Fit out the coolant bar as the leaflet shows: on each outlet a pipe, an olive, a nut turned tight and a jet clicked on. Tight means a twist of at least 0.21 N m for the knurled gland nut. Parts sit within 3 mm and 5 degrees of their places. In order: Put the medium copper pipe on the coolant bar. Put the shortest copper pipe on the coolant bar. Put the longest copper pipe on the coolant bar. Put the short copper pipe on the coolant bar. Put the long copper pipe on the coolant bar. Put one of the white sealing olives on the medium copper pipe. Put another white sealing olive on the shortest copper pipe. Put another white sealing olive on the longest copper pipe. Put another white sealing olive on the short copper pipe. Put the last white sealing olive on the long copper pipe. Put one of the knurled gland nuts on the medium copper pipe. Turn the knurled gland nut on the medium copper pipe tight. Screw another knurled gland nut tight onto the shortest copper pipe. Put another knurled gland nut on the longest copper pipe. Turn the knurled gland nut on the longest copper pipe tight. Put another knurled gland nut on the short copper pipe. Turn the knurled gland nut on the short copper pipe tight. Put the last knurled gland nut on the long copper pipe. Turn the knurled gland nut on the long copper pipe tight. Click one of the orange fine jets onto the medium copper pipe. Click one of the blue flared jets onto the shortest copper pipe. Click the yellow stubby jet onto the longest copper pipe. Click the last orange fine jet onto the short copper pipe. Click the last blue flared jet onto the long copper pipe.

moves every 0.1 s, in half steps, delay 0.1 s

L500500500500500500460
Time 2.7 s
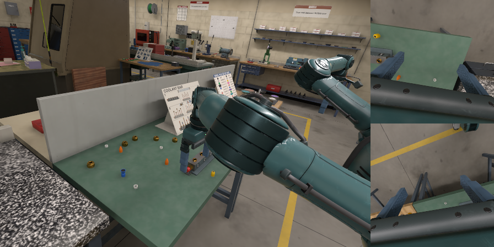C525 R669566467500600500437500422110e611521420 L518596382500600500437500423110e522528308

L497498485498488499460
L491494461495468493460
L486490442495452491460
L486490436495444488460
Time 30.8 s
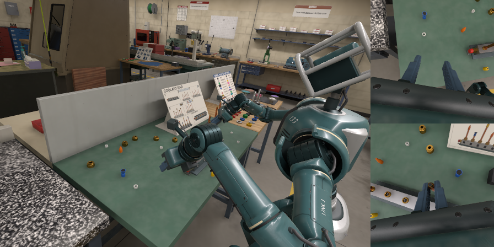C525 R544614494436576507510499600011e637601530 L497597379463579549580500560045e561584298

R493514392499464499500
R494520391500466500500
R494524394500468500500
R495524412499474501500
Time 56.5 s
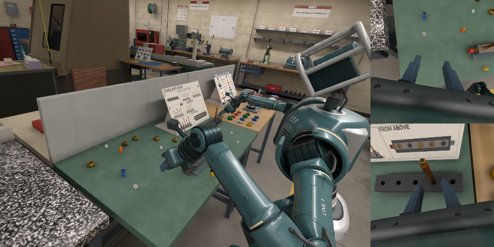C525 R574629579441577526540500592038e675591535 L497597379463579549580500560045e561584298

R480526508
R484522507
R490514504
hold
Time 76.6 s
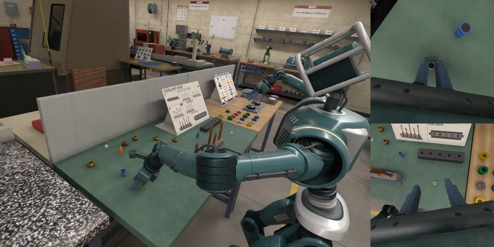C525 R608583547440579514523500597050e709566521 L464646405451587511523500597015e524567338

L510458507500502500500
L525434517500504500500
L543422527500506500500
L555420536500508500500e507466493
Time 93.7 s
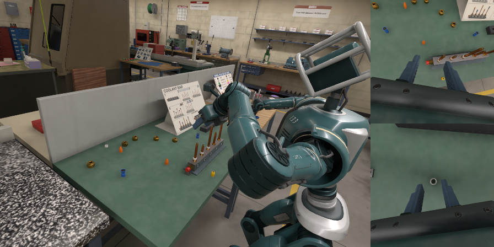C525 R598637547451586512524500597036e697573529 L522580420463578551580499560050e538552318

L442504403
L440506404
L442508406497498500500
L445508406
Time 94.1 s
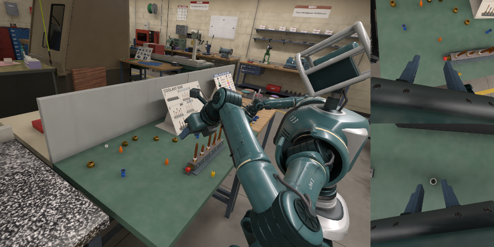C525 R598637547451586512524500597036e697573529 L510581399463578551581500559050e549568305

L449508413
L456508429499500499500e523534489
L472506454
L488502481
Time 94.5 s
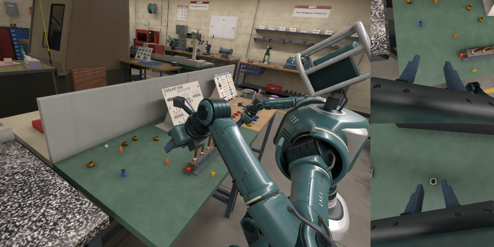C525 R598636547451586512524500597036e697573529 L499583381464579550580500560050e556577300

hold
hold
L500500500
R494510503
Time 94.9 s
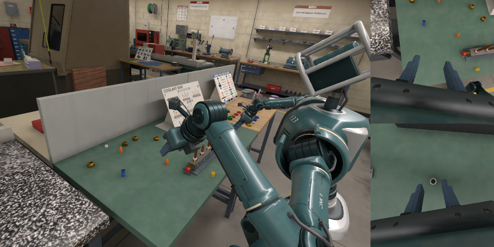C525 R598637547451586512524500597036e697573529 L497583379464579549580500560050e556578299

R486528505
R482540507
R480540505
R484528504
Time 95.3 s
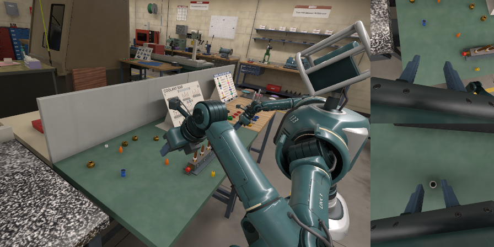C525 R595641548451587512524500597036e694575531 L497583378463579549580500560050e556578299

R493514501
hold
hold
hold
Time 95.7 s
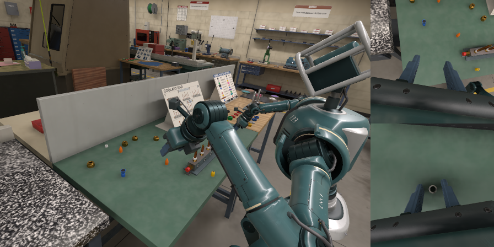C525 R593645549451587512524500597036e692577532 L497583378463579549580500560050e556578299

R499500501500498500464
hold
R500498500500500500500
hold
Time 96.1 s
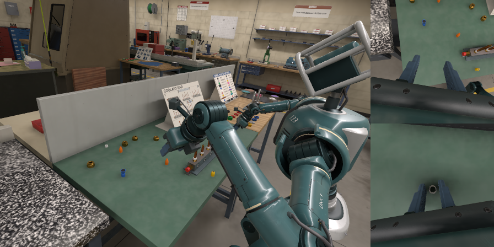C525 R593645549451587512523500597022e692578532 L497583378463579549580500560050e556578299

hold
hold
R500486497
R499460490500502500500
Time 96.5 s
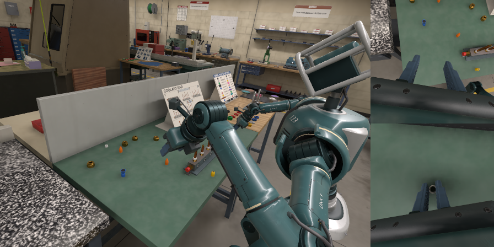C525 R593645549451587512524500597015e692577532 L497583378463579549580500560050e556578299

R496434473500504500500
R495422455500506500500
R491420442500508500500
R490422435499510499500
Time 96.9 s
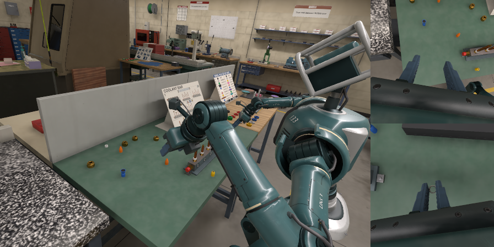C525 R593631542451586514527500596015e694575531 L497583378463579549580500560050e556578299

R487424432499510499500
R484428429500510500500
R478432426500512500500
R471438425500512500500
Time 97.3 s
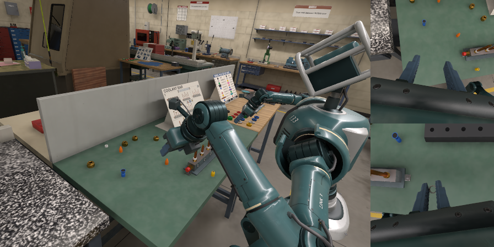C525 R590615527453587517534500594015e690575533 L497583378463579549580500560050e556578299

R461446423500512500500e399510531
R453454423500512500500
R444464423500512500500
R437478421500512500500
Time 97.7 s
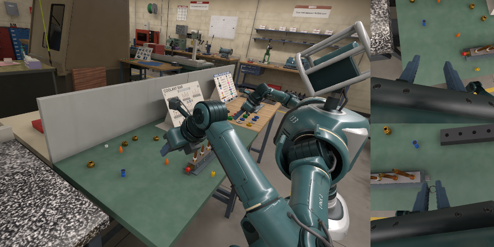C525 R581604510455587521543500590015e670577538 L497583378463579549580500560050e556578299

R432490424500512500500
R426500427500512500500e364492481
R427512428499510501500e384476473
R432526433499508501500e399478465
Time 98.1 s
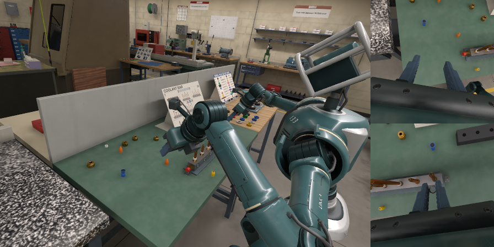C525 R567602494457587525551500586015e639578537 L497583379463579549580500560050e556578300

R446538447499508501500e425486469
R465546467499506501500e455498477
R483540483e479508487
hold
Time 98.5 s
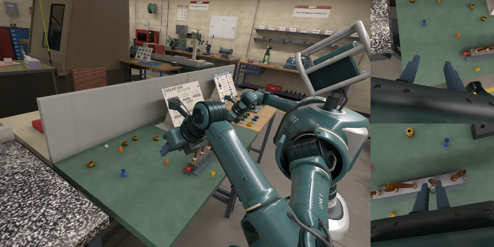C525 R557610484458587528555500583015e622574530 L497583378463579549580500560050e556578299

R500506500500500500500
hold
hold
R489506508
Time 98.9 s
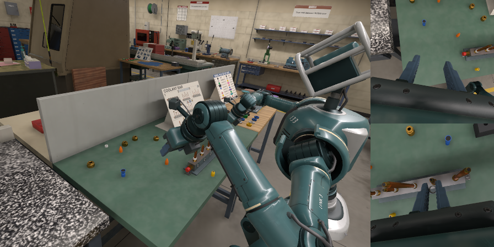C525 R557612484458586528555500583015e622575530 L497583378463579549580500560050e556578300

R477510514
R477510514
R483506508
R491508506
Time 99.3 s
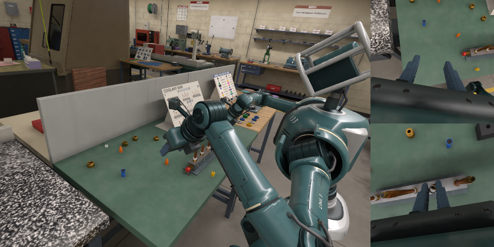C525 R553614486458587528555500583015e621576530 L497583379463579549580500560050e556578300

R496510501
R500512500
R500514500
R500518500
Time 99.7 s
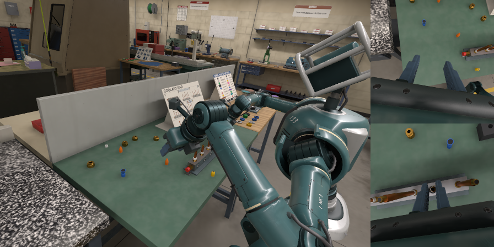C525 R552616486458587528555500583015e621577530 L497583378463579549580500560050e556578300

R500520500
hold
hold
R500500500
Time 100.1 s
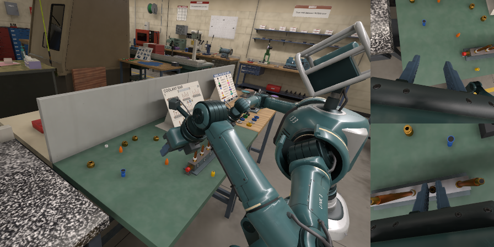C525 R552619486458587528555500583015e622579530 L497583378463579549580500560050e556578299

hold
R500506500
R500532500
R500558500
R500566500
R501554499
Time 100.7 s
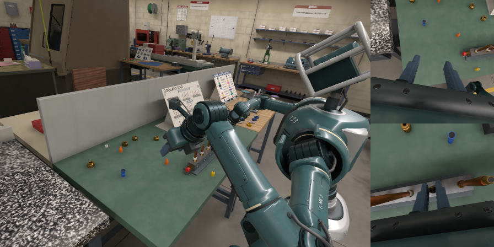C525 R552625486458587528555500583015e622583529 L497583378463579549580500560050e556578299

R501530499
R500510500
hold
hold
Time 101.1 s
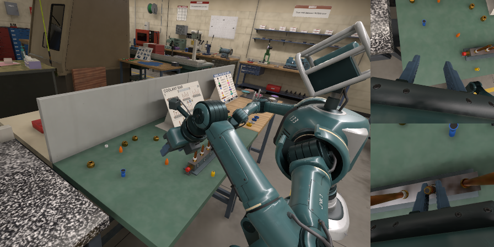C525 R552632486458586528555500583015e623586529 L497583378463579549580500560050e556578299

R500504500499500499535 L500500500500500500486
hold
hold
R500500500
hold
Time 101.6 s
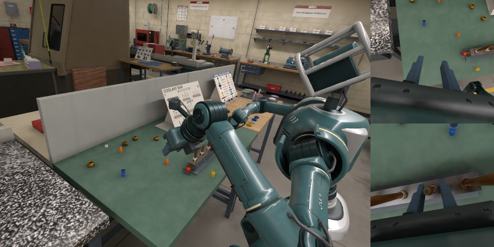C525 R552633486458587528555500583035e623586529 L497583378463579549580500560036e556579299

hold
hold
hold
R509488494 L490510513500496500500
R524466485 L474526534501488501500
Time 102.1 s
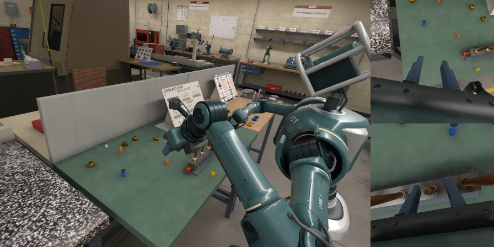C525 R552632486458587528555500583050e623586529 L497583378463579549580500560036e556579299

R530438479500498500500e498464507 L460542553501478501500
R524414482501496501500 L451550567501470501500
R518402493503494503500 L444556574501466501500
R517398506503492503500 L442558576503464503500
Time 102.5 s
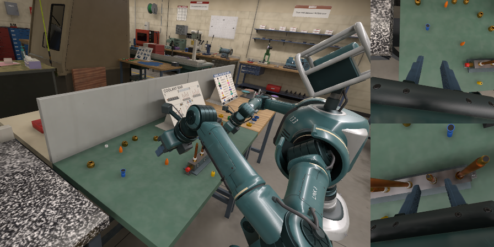C525 R557620483457586527554500584050e623580530 L490591388456579544571500571036e551572303

R522404526501490501500 L442558576501462504500
R533414543501490501500 L444558574501464504500
R544432560503490503500 L450552569503470503500
R554448570503490503500 L458542557503476503500
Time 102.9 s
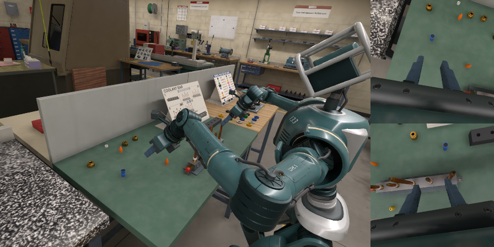C525 R562600488454585525548500588050e630571534 L478603404445578531550500586036e537561317

R560462576503488503500 L473528538501484501500e470482555
R563472579501488504500 L488512517
R564480580501488504500
R564484580503490503500
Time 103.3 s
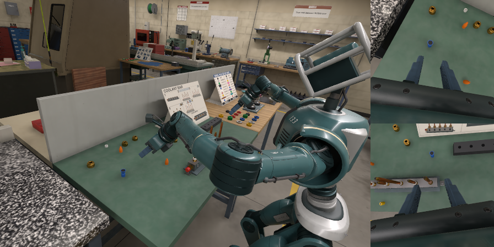C525 R574591504449583522541500591050e655569539 L472610412441577525540500592036e530557328

R563486581503490503500
R564484583501490504500
R564484583501488504500
R565484581503490503500 L500500500
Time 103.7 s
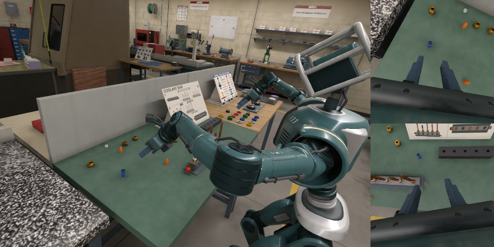C525 R588588521445581519533501594050e683571535 L472610412441577526540500592036e530557328

R563486581503490503500
R561486580503490503500
R557488573500492503500
R547490560501494501500
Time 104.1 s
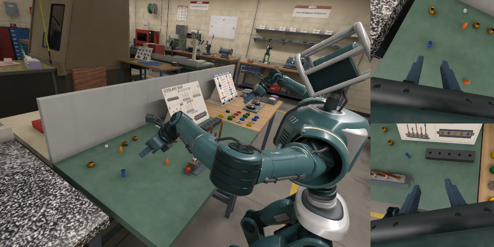C525 R601584538441579516526500597050e703569526 L472610412441577526540500592036e530557328

R531494540
R514498517
hold
R500500500500500500500
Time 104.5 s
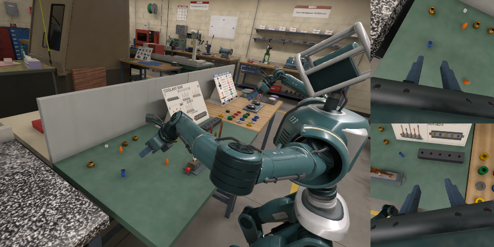C525 R608583547440579514523500597050e708569522 L472610412441577526540500592036e530557328

hold
hold
B504500500
B515500500
B530499500
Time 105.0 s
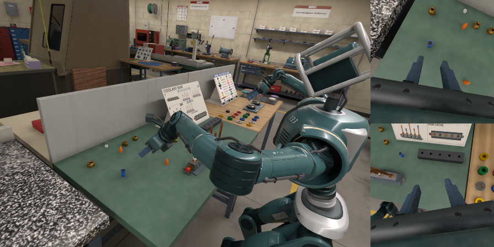C525 R608582548440579514523500597050e708569522 L471609413441577526540500592036e530557328

B544499500
B554498500
B558498500
B556498500
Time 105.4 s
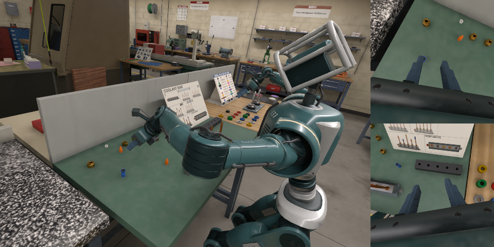C525 R592583559440579514523500597050e694569531 L455610424441577526540500592036e516557338

B549499500
B537499500
B522499500
hold
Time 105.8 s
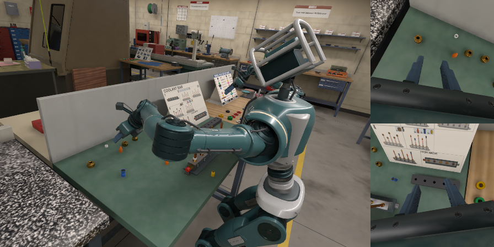C525 R575583570440579514523500597050e677569544 L439610435441577525540500592036e499557350

hold
hold
hold
hold
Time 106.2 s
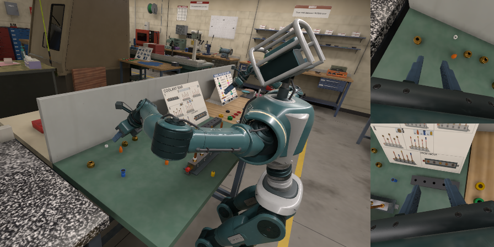C525 R576583570440579514523500597050e675569545 L439610435441577526540500592036e497557351

hold
hold
L487512521
L474524542
L462534559
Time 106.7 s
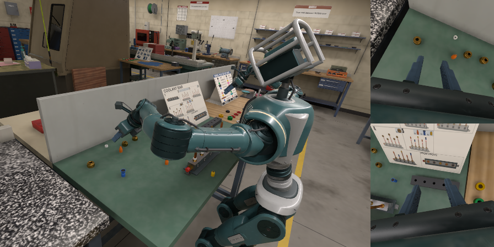C525 R576583570440579514523500597050e675569545 L438610437441577526540500592036e496557352

L457538567
L454542573
L454542573e475510592
L454542573
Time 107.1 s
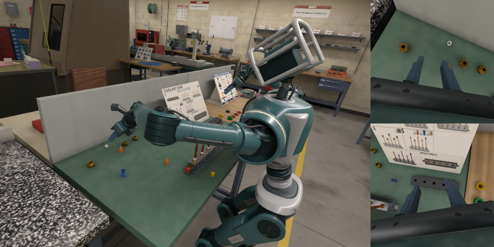C525 R575583570440579514523500597050e675569545 L429619450442577525540500592036e490558369

L454542573
L457546570
L460548565
L470548546500502503500
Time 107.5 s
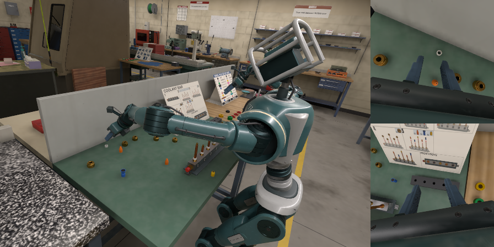C525 R575583571440579514523500597050e675568545 L419628465442577525540500592036e486563388

L480542528
L490526513
hold
hold
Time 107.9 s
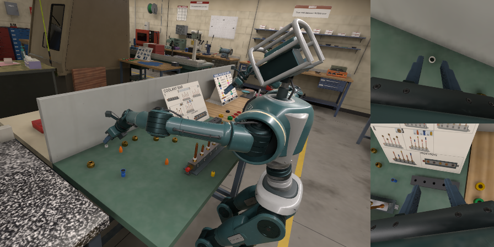C525 R575583571440579514523500597050e675568545 L415637473441577526540500591036e486570398

hold
hold
hold
L490518507
L481536512
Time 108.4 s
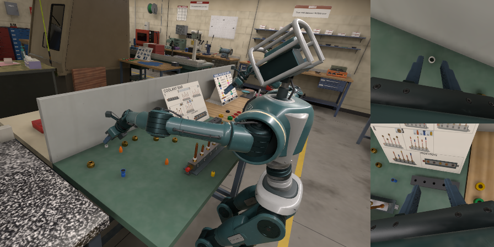C525 R575583571440579514523500597050e675568545 L414637473441576526540500591036e486570398

L479546512
L481538510
L490522504
L497506503500500500500
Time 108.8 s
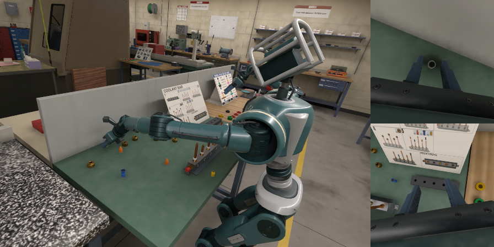C525 R575583571440579514523500597050e675568545 L410645475441577526540500591036e487577405

hold
hold
L500502500500500500464
hold
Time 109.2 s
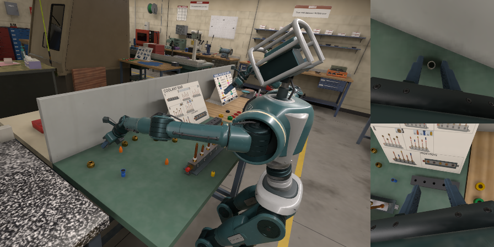C525 R575583571440579514523500597050e675568545 L410645475441577526540500591036e487578406

L500500500
hold
hold
hold
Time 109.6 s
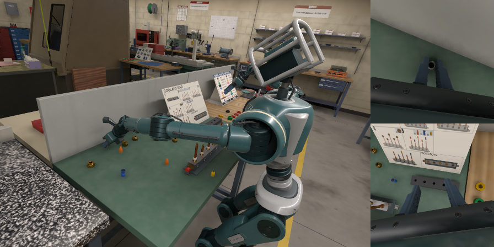C525 R575583571440579514523500597050e675568545 L410646475441576526540500591015e487578406

L503496500
L513474504
L530452510500504500500
L558448522500512500500e495448469
L583458531500518500500e496446470
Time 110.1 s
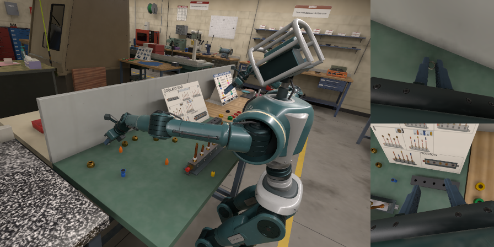C525 R575583571440579514523500597050e675568545 L413640476441576527541500591015e487574403

L596466535499522499500
L600468537499526499500
L601470538501528499500
L601470535501528499500
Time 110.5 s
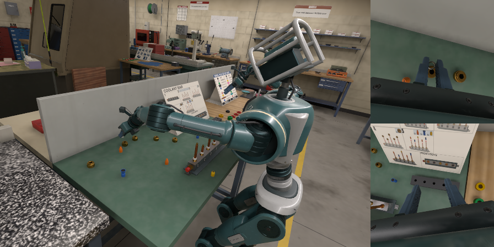C525 R575583571440579514523500597050e675568545 L432632483446577535555500584015e486564397

L600470537500528500500
L600468537500526500500e504474501
L600470537499524499500e506474506
L596472535499524499500e506478511
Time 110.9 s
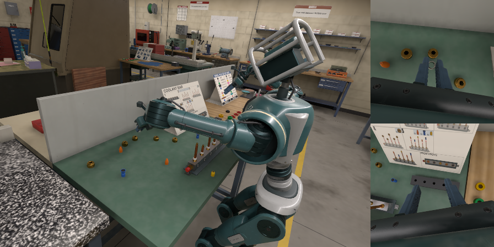C525 R575583570440579514523500597050e675568545 L453626491454576545570500571015e487559395

L582476529500520500500e506480511
L563482522500514500500
L535490513
hold
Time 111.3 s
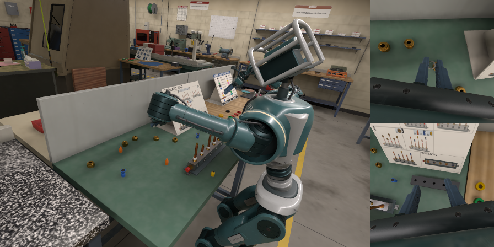C525 R575583571440579514523500597050e675569545 L471620497461576551580500561015e488555397

L500500500
hold
B498500500
B491500500
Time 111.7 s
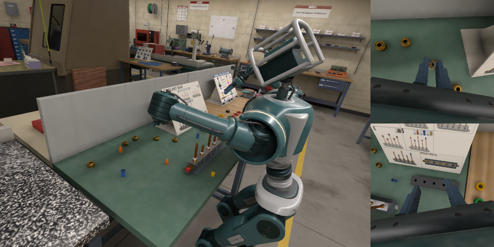C525 R575583570440579514523500597050e675569545 L472620498461577551580500560015e488554398

B478500500
B462500500
B450500500
B443500500
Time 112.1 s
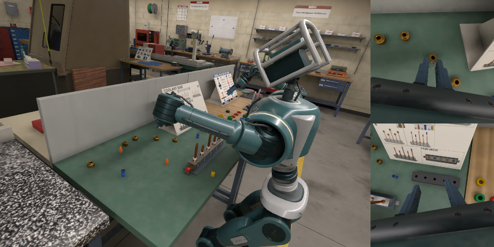C525 R582583566440579514523500597050e682569540 L479620493462577551580500560015e495554393

B443501501
B448501501
B458500500
B471500500
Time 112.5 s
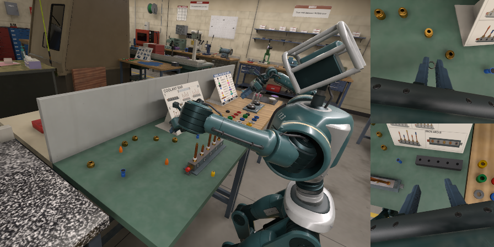C525 R602583552440579514523500597050e702569527 L499620480461576551580500560015e515554380

B487500500
hold
hold
hold
